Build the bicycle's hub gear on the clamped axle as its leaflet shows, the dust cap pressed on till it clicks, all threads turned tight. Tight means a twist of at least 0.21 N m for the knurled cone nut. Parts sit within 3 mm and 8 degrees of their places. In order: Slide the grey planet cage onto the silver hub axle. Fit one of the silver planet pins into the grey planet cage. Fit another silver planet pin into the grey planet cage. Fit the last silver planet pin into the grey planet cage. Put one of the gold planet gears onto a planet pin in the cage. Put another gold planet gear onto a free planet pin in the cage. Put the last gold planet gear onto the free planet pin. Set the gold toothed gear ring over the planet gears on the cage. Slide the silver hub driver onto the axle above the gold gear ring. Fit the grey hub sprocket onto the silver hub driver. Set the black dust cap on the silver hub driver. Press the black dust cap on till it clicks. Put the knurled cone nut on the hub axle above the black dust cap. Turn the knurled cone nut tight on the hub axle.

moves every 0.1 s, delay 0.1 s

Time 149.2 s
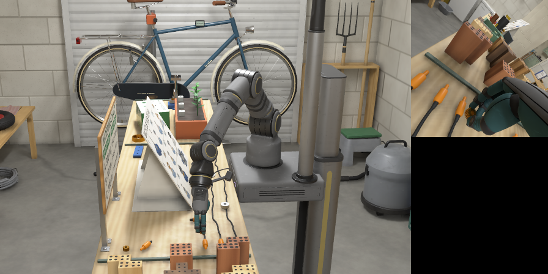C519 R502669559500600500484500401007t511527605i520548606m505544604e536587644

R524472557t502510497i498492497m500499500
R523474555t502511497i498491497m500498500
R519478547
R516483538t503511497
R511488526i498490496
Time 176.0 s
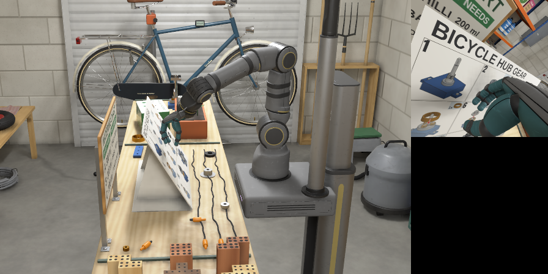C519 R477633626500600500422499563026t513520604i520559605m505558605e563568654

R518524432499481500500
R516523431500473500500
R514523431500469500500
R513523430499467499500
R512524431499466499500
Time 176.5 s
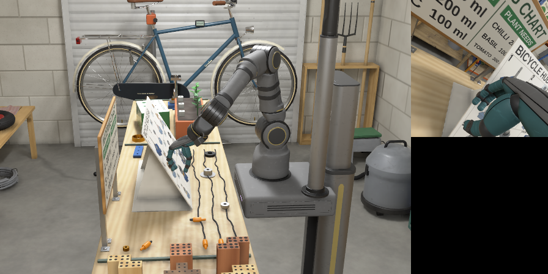C519 R484643596499600501408499539026t513520604i520559605m505558605e549569650

R512524431499466500500
R510524432499467500500
R499524436499470500500
R484524444499474500500
R462523460499483500500
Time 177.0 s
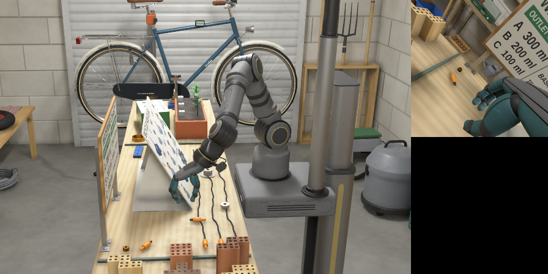C519 R489654566500600500400500491026t513520604i520559605m505558605e534576641

R443522474e462535481
R431521484e463539483
R427520489e465542484
R432518492e471542484
R439515494
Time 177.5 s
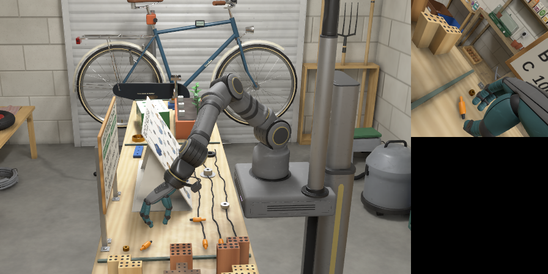C519 R468663552501600500403501477026t513520604i520559605m505558605e518592632

R450512495
R462509497
R476505499
hold
hold
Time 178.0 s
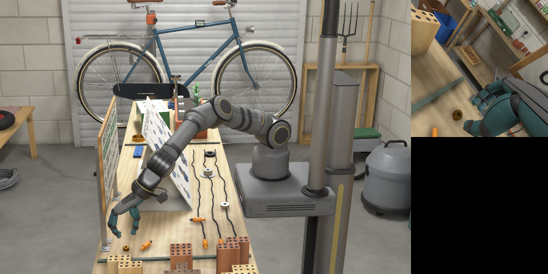C519 R448669550501600500403501477026t513520604i520559605m505558605e511606625

hold
hold
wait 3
R500498502
hold
hold
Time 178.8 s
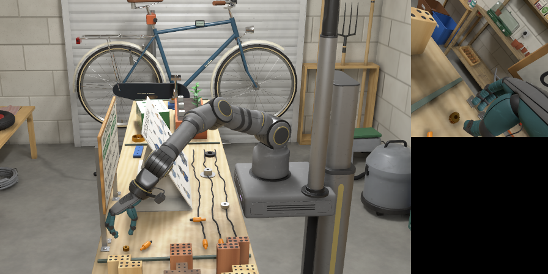C519 R447669550500600500403500477026t513520604i520559605m505558605e511607625

hold
R503508498
R505516495
R506520494
R504518495
R502516499
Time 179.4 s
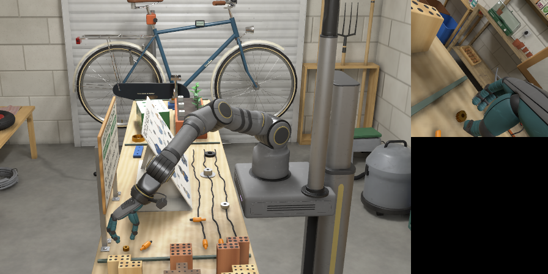C519 R448673548500600500403500477026t513520604i520559605m505558605e511608624

R501514500
R500509500
hold
hold
hold
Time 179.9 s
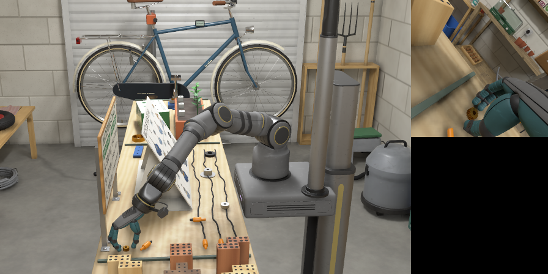C519 R449678548500600500403500477026t513520604i520559605m505558605e511611623

Rt500503500i500497500m500498500
Rt500505500i500495500m500496500
Ri500495500
Rt500504500i500495500m500496500
Rt500504500i500495500m500496500
Rt500504500i500495500m500496500
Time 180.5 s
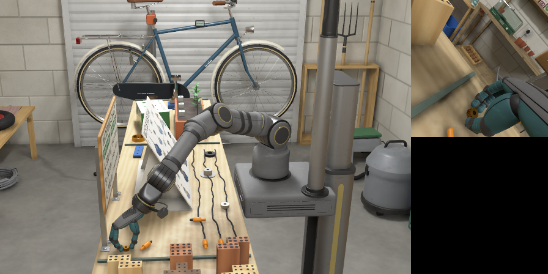C519 R449678548500600500403500477016t513525604i520553605m505554605e511611623

Rt500504500i500495500m500496500
Rt499500500i500498500m500496500
Rt500499500i500500499m500496500
Rt500503499i500497499m500500499
Rt501508498i499496499m500499499
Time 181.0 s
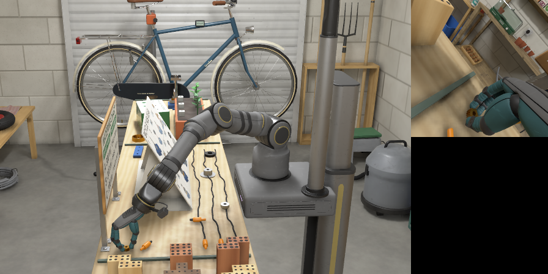C519 R449678548500600500403500477011t512525605i520550605m505549605e511611623

Rt501511497i499495499m500499499
Rt501509498m500497499
Ri499495498
hold
R500498501
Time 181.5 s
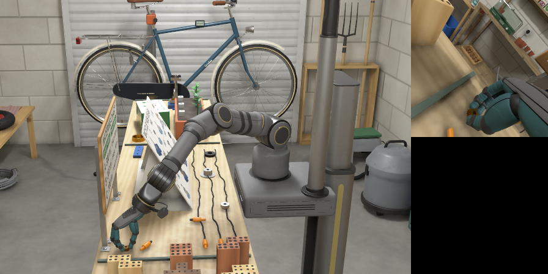C519 R449678548500600500403500477009t512528604i520549605m505550605e511611623

R500496501
R500492501t502509498i499495499
R501488501t502509497
R506483502i499494498
R514480503m500496498
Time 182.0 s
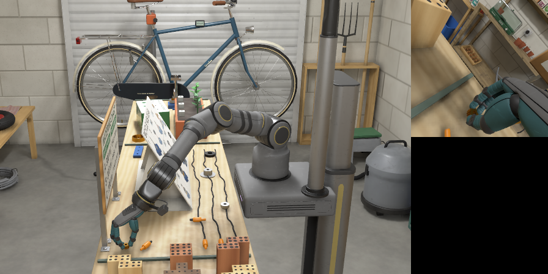C519 R449676548500600500403500477009t513528604i520549606m505550605e512610623

R529480506
R544481509t501509497e513464516
R558482511t501510497e519458519
R567480513t502511497i498494498e525457519
R572479514e530457518
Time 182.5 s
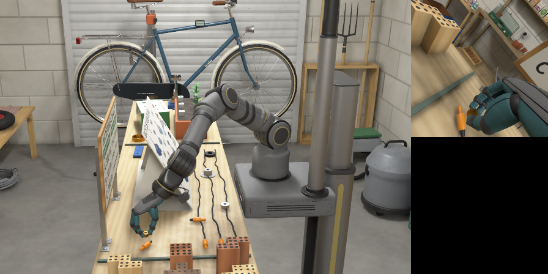C519 R465668550500600499403499477009t513528604i520548605m506549605e516597628

R571479517501501500500
R559479525501508499500
R543479534501516499500
R522480544500526499500
R505481550500531500500
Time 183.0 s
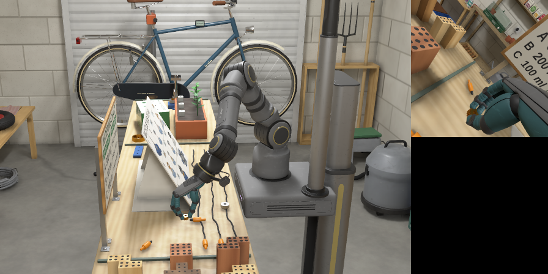C519 R491659560500600499401499488009t513528604i520549606m506549605e530580636

R495481553500535500500
R492481554501536499500
R491481555501537499500
R491482555501536499500
R491482555500536500500
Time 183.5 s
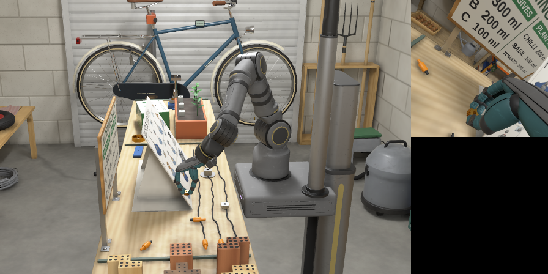C519 R489651582500600499407500538009t513528604i520549606m506549605e539574643

R491482554500536500500
R491481555500537500500
R491482555500537499500
R490481557500536499500
R488480559501535499500
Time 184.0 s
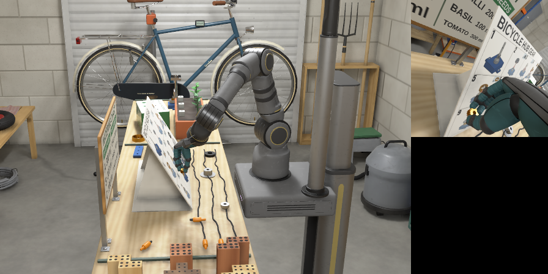C519 R486644606499600499440500580009t513528604i520549606m506549605e545571648

R486479563501527500500
R483478567501517500500
R482477570500508500500
R481476571
R483476572
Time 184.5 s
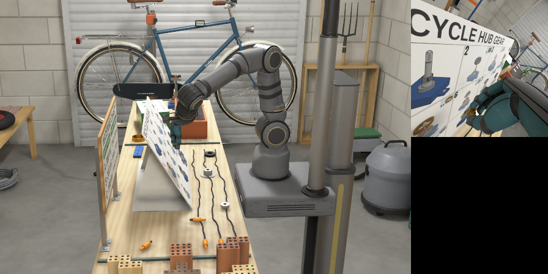C519 R479634633500600499467500594009t513528604i520549606m506549605e552568653

R486477573
R490476574
R493476572
R497478567
R499481560t501510497i499493497m499497499
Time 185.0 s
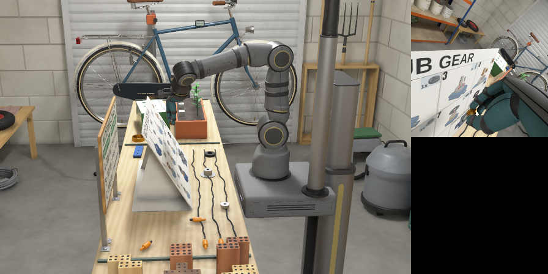C519 R475624665500600499467501595009t513528604i520549606m506549605e561568657

R500485549
R499488537
R499493523
hold
hold
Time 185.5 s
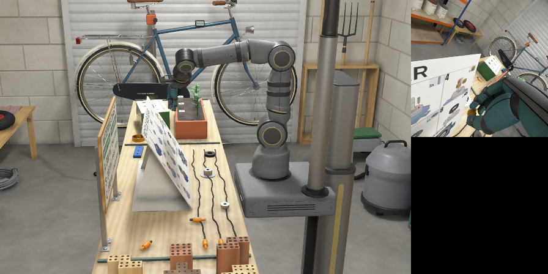C519 R475619682500600499467500594008t512528604i520548605m505549605e564568657

hold
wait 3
R499501499
hold
hold
hold
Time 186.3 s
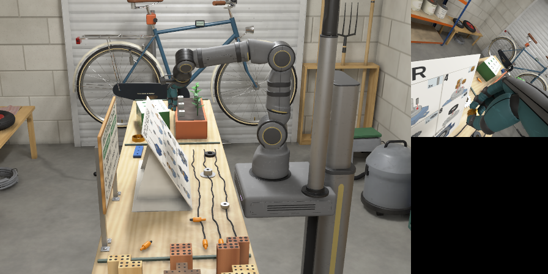C519 R474619682499600500467500595008t512528604i520548605m505549605e564568657

hold
B499497500
B497489500
B494477500
B491464500
B488453499
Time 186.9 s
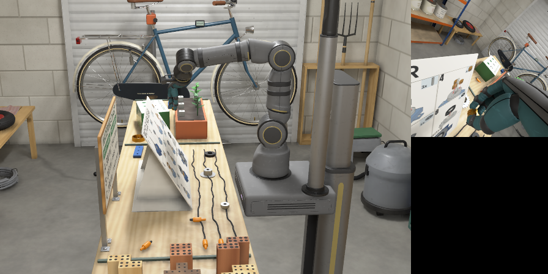C519 R475619686499600500467500594008t512528604i520548605m505549605e565568662

B486446499
B485440500
B484437500
B484437500
B484440499
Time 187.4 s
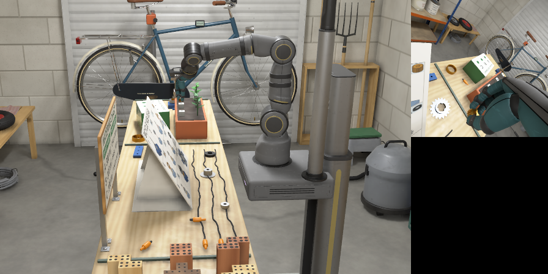C519 R481619716499600500467500595008t512528604i520548605m505549605e570568691

B486444500
B488452500
B490461500
B493473500
B496485500
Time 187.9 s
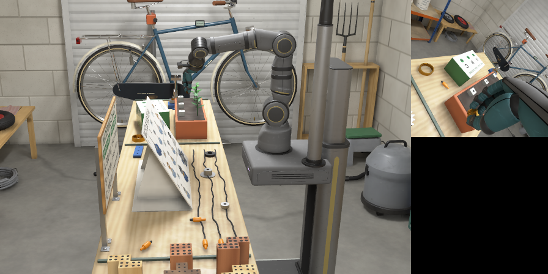C519 R486619745499600499468500595008t512528604i520548605m505549605e576568719

B499493500
B503489499
B506477499
B509463499
B511453500
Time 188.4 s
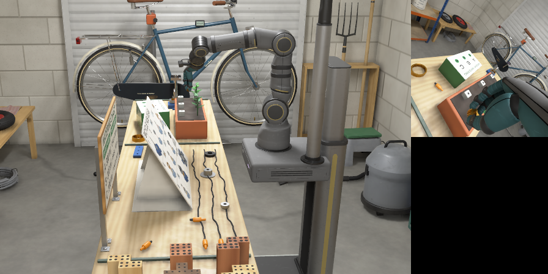C519 R486619751499600500468500595008t512528604i520548605m505549605e575568728

B513445499
B514439499
B515436499
B515437499
B514440499
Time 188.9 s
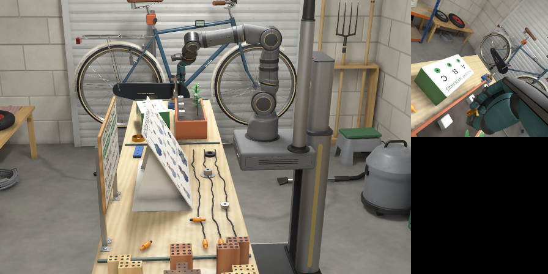C519 R477619782499600500468500595008t512528604i520548605m505549605e566568756

B512446499
B511454500
B509464500
B506476500
B502489499
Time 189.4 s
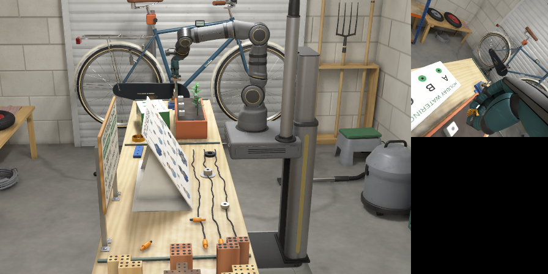C519 R469619809499600499468500595008t512528604i520548605m505549605e558568783

hold
hold
hold
hold
R497504514500503500500
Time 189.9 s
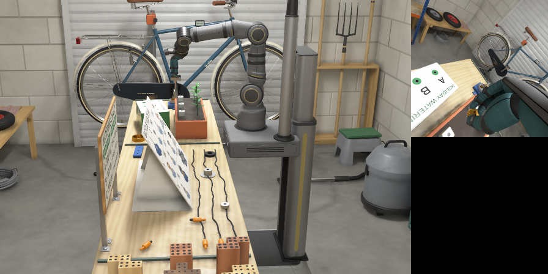C519 R468619811499600500468500595008t512528604i520548605m505549605e558568785

R496509527500506500500
R493514544500509500500
R492518554500511500500
R491521563500514500500
R490522568501515500500
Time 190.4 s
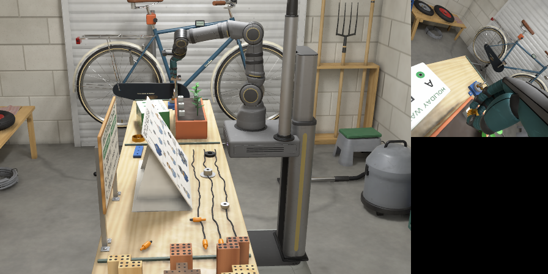C519 R467623823500600500477500597008t512528604i520548605m505549605e553568787

R489523570501515501500
R490523571501515501500
R490524571501515501500
R490523571501516500500
R490523571501516500500
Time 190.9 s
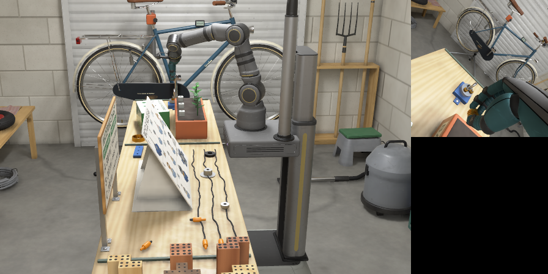C519 R462633853499600500499500600008t512528604i520548605m505549605e536571795

R489523571501516500500
R489523571501515501500
R490523570501515501500
R491522564501513501500
R491519557501512501500
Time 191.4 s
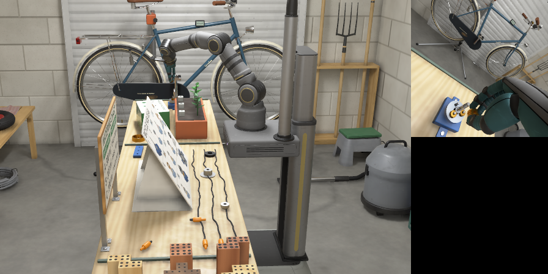C519 R458643884500600501523500597008t512528604i520548605m505549605e517585810

R492515545501510500500
R494511534501508500500
R497507520
hold
hold
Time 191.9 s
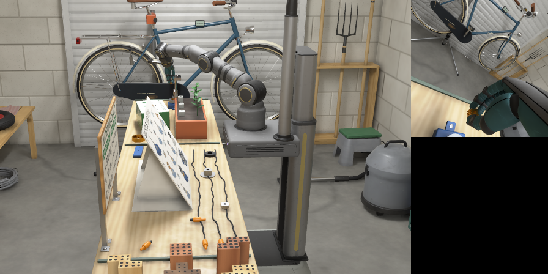C519 R456649903500600501536499593008t512528604i520548605m505549605e507607824

hold
hold
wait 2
R500499499t500510497i499493498
hold
hold
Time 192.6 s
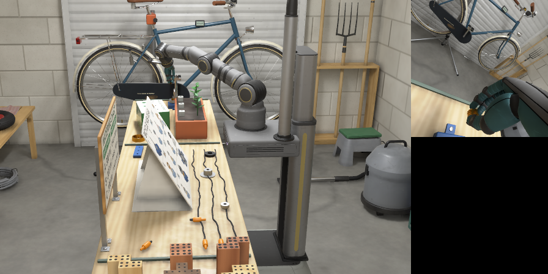C519 R455649903500600502537499593008t512528604i520548605m505549605e507608825

hold
R497509498500501500500
R496519495500502500500
R497526492
R501525491
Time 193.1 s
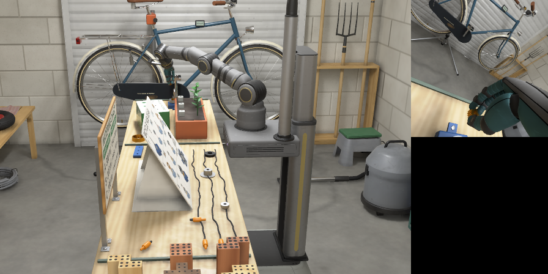C519 R455652902500600502538499593008t511528604i521547605m505550605e507609824

R505522491t503510497
R507520491
R505514493
hold
hold
